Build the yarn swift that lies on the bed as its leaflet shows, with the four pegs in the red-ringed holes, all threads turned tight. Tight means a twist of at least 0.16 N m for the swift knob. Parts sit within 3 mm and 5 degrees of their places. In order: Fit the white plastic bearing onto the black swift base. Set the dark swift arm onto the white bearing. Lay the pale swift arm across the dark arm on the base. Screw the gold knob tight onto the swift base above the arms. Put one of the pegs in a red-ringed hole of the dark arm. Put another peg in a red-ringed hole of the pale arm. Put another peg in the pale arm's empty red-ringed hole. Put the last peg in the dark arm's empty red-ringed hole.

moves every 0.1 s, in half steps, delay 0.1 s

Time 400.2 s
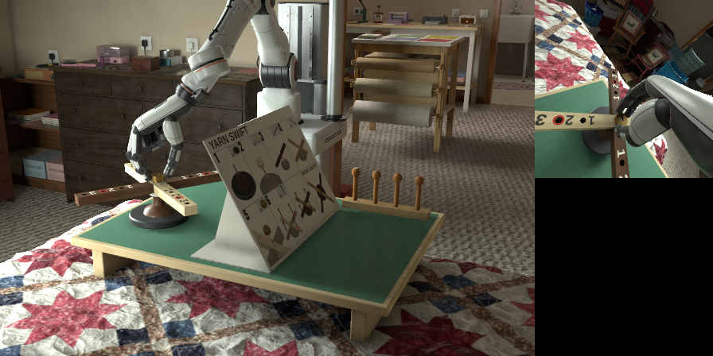C518 R429608618501600500400501495026t519544675i534590678m508592678r486561579l469560572e489507718

Rt501490501i499510500m500509500r500498505l501497503
Rt502489501i499513500m501510500l500498504
Ri499508500m501507500r500497510l501497508
Rr500499506l501499504
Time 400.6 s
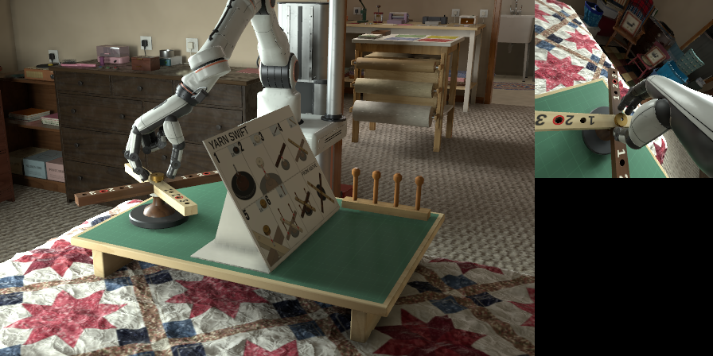C518 R429608618501600500400501495046t520534676i534602678m508601678r486559584l469558576e489507718

Ri500499500r500500505l500500502
Rt500499500r500500503l500500502
R500490503r500499504
R500476503r500500503
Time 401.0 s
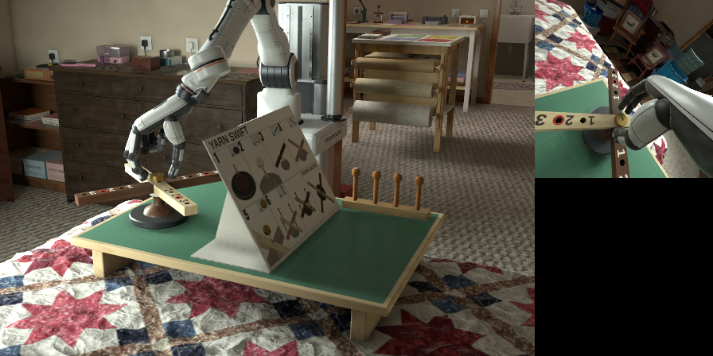C518 R429608618501600500400501495049t521532676i533602678m509602678r486558591l469557580e489507718

R501462501r500499502l501500502
R500456500l501500502
R499464501
R500482503l500499502
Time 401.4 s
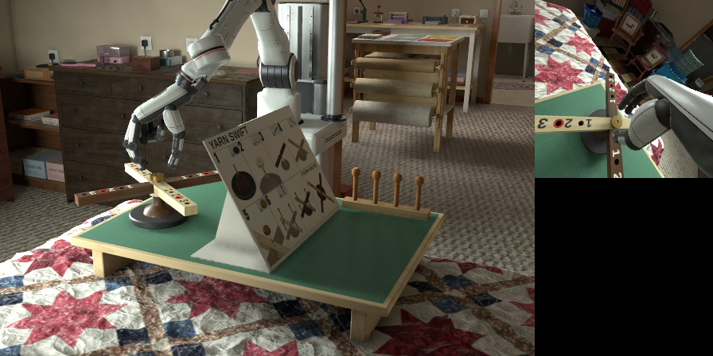C518 R429601618501600500400500495049t521532676i533602678m509602678r486557594l470556583e490505719

hold
R500498503
hold
R506490503t500504500i500495500m500495500l501500500
R517480506
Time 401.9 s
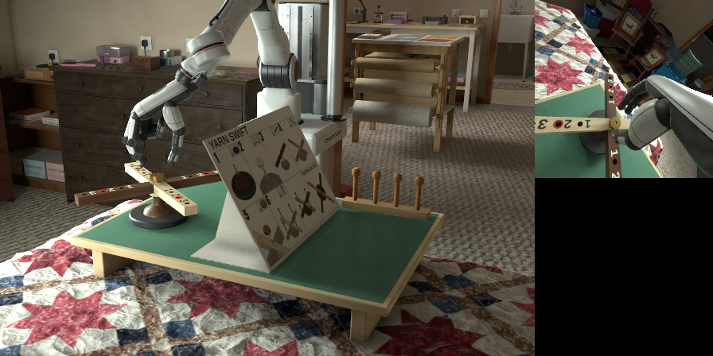C518 R429600618501600500400501495049t521532676i533602678m509602678r486557594l469555585e490504720

R532466511499498501500t500504500i500495500m500495500
R546458515499496501500t500503500i500496500m500496500
R560452516499494501500t500503500
R573446518499490501500t501507499i500496499m500496499r500501499l500500499
